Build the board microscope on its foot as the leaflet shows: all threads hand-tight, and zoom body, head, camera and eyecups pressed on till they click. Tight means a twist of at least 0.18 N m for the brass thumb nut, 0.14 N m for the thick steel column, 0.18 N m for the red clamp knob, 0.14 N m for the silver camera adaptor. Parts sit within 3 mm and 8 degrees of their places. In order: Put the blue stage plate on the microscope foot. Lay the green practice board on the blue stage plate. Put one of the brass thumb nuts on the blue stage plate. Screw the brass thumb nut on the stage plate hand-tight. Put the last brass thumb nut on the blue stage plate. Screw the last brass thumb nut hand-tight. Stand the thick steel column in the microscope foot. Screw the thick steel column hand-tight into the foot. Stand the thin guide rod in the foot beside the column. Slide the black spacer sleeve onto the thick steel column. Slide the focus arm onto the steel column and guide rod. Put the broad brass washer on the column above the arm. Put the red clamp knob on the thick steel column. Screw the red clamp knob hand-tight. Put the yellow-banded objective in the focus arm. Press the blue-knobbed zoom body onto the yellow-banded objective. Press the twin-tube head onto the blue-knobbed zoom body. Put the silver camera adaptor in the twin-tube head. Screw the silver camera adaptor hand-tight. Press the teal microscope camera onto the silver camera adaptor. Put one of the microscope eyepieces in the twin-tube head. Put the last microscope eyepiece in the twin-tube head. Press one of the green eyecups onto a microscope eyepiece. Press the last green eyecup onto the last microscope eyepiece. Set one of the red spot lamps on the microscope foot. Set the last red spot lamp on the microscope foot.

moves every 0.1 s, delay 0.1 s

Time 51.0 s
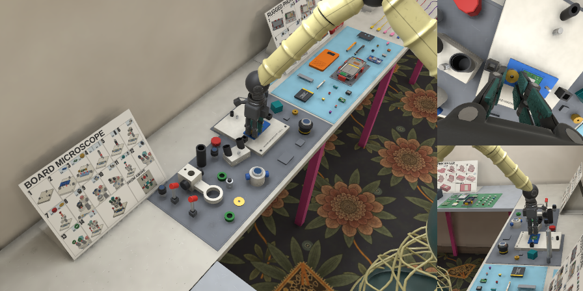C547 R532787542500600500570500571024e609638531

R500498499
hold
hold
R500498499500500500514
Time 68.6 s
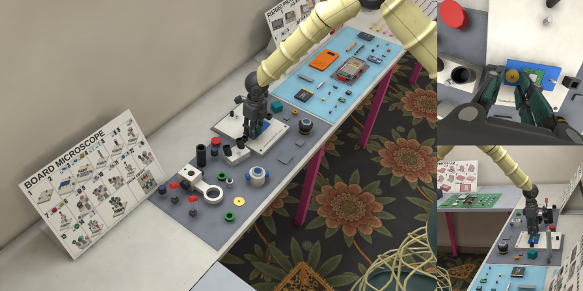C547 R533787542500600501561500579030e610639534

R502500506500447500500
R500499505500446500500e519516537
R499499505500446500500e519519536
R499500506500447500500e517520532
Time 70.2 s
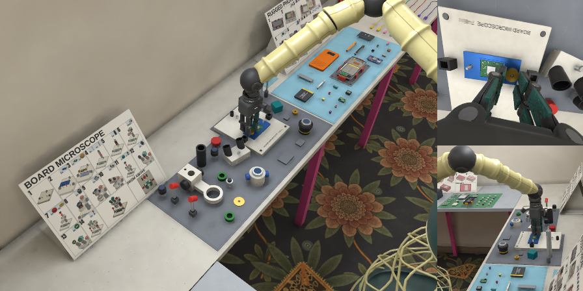C547 R528787546500600501429501429024e627667570

hold
hold
hold
R502500501500518500500
R504500502500535500500
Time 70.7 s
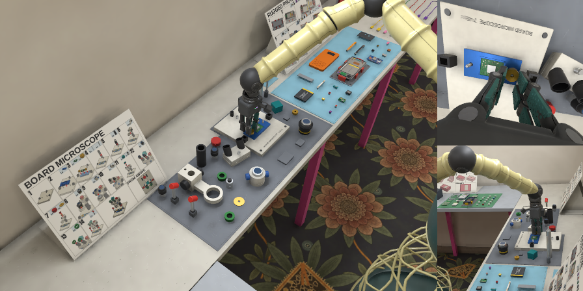C547 R528787546500600501423500436023e627666569

R504500501500542500500e499489494
R504500501500541500500
R504500500500536500500
R504500500500530499500
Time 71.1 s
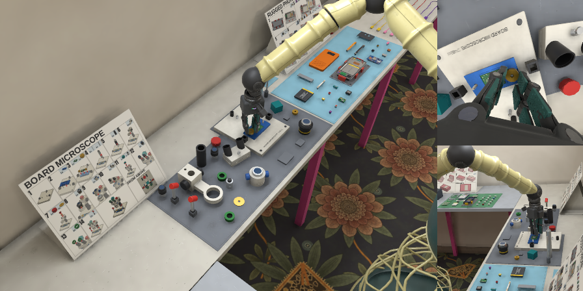C547 R530787547499600500400499490023e627661566

R503500499500527499500
R503500499501526499500e497491493
R499500500500494500500
hold
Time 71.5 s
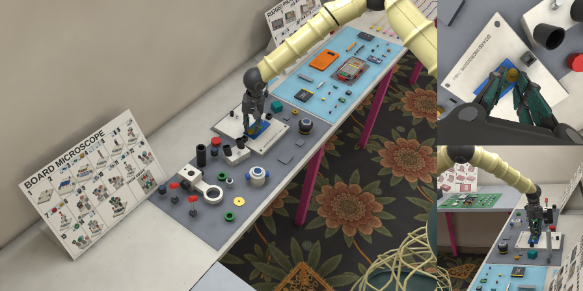C547 R531787547500600500401500511024e626659565

hold
hold
hold
R501500500500503500500
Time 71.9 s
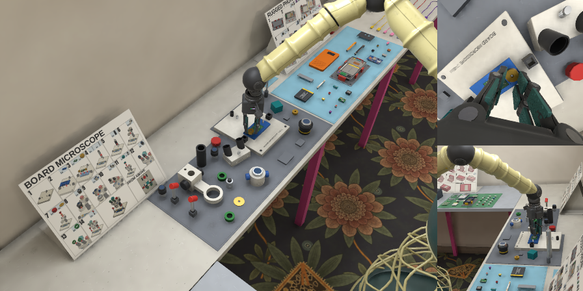C547 R531787547500600500400500506023e626660565

R501500500500506500500
R501499500501505500500
R500499499501503500500
hold
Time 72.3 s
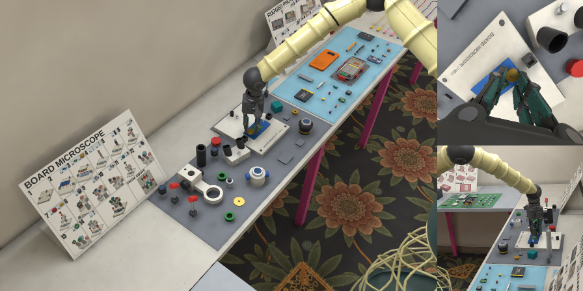C547 R531787547500600500401500511024e626659565

hold
R500500500500501500514
R500500500500501500506
hold
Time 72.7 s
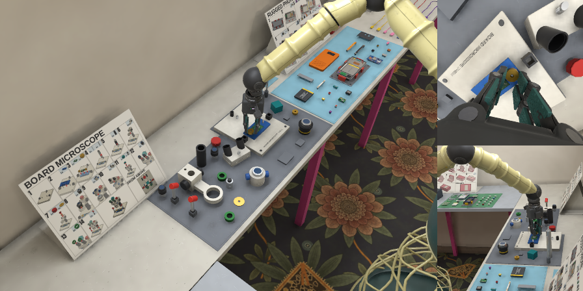C547 R531787547500600500401500512029e626659565

R500499499500500500500
R500496499
R500490499
R506484503500497500500
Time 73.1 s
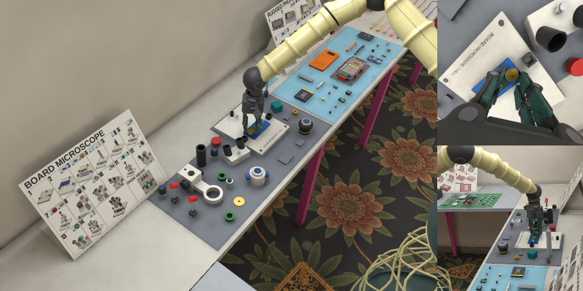C547 R531786547500600500401500512030e627658565

R517481509500491500500
R531485517500484500500
R542492525500478500500
R548499529500475500505
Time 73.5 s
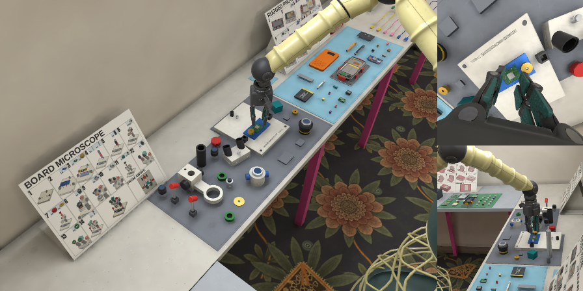C547 R543780554499600500401500489030e641655573

R550501529500474500500e556512531
R550502529500473499500e558517530
R551503529500473499500
R547504527500475499500
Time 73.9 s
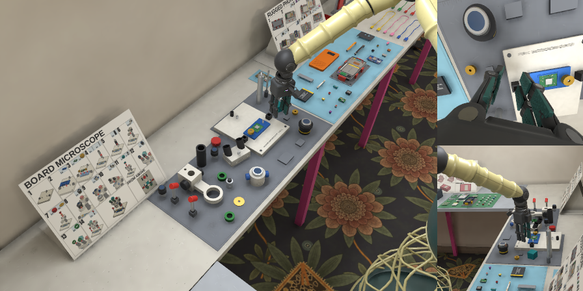C547 R565781567499600500413499451035e667662585

R541504524501478499500
R533506519501482499500
R526509514500486499503e530519511
R516511510500491499500e518517508
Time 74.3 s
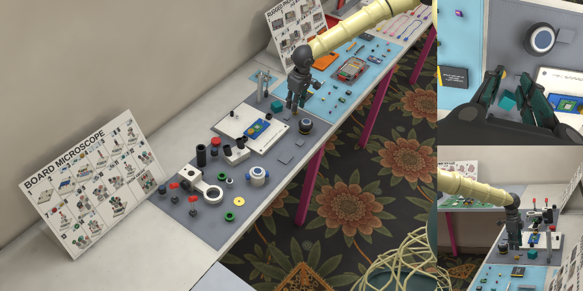C547 R579783575499600500430499429036e685670592

R509513505501496499496e504509503
R503511501501499500500e497502500
R500507499e497501500
R500503499
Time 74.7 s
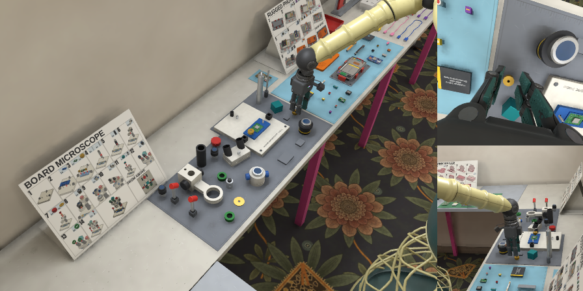C547 R582788577500600500432500426032e686672593

hold
hold
hold
hold
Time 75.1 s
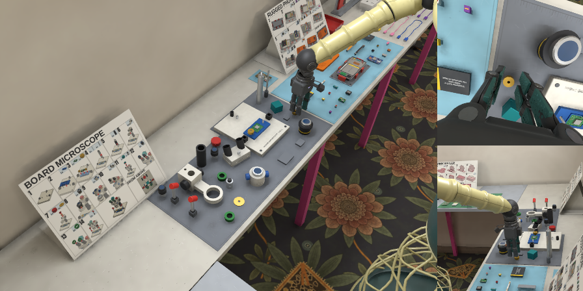C547 R582789577500600500432500426032e686673593

hold
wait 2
R501504499
R501508498
R500511498
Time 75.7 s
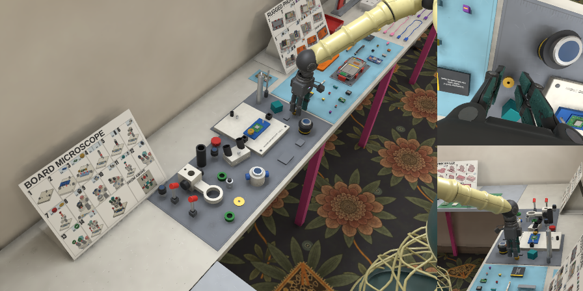C547 R582791577500600500432500426032e685673593

R500511499
R500508500
R500504500
hold
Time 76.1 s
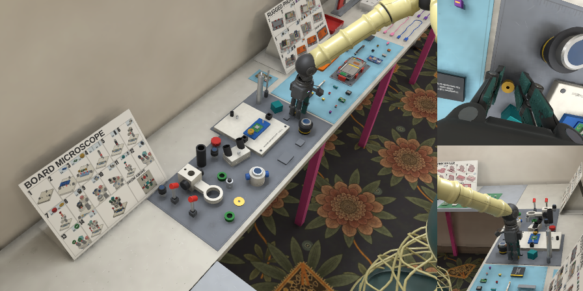C547 R582794577500600500432500426032e683673593

hold
R500499499500500500486
hold
hold
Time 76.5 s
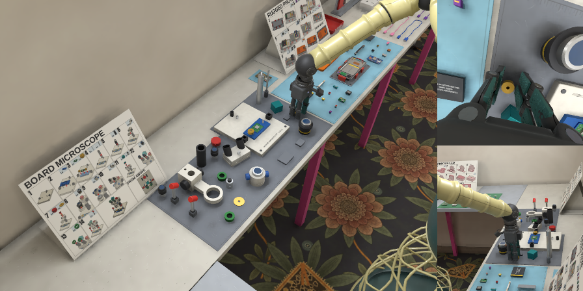C547 R582794577500600500432500426025e683674593

hold
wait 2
R500497500500500500490
R500492499
R495482496500499500500e502496499
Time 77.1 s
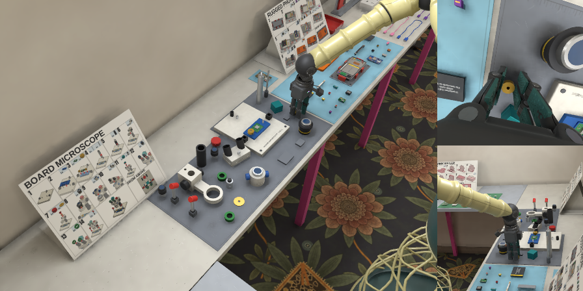C547 R582793577500600500432500426025e684673593

R488475493500498500500
R473475486500495500500
R460479479500493500500
R454482474500492499500e452482484
